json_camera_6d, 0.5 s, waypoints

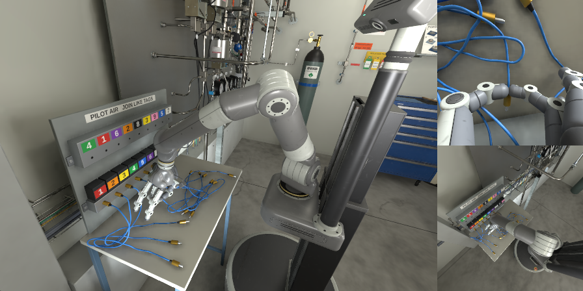R -239 227 824, -22 87 45, -55 27 -79, 0, tips 0 -15 158, 30 95 176, 0 6 160, -30 102 173. Camera 1353, 6 -89 -45
{"arm": {"position": [-0.239, 0.227, 0.824], "rotation": [0.804, 0.420, -0.422, -0.555, 0.272, -0.786], "gripper": 0.000, "thumb": [0.000, -0.015, 0.158], "index": [0.030, 0.095, 0.176], "middle": [0.000, 0.006, 0.160], "ring": [-0.030, 0.102, 0.173]}}

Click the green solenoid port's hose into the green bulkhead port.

{"arm": {"position": [-0.200, 0.177, 0.743], "rotation": [0.839, 0.369, -0.399, -0.474, 0.137, -0.870], "gripper": 0.000, "thumb": [0.000, -0.006, 0.153], "index": [0.030, 0.094, 0.177], "middle": [0.000, -0.008, 0.151], "ring": [-0.030, 0.095, 0.176]}}
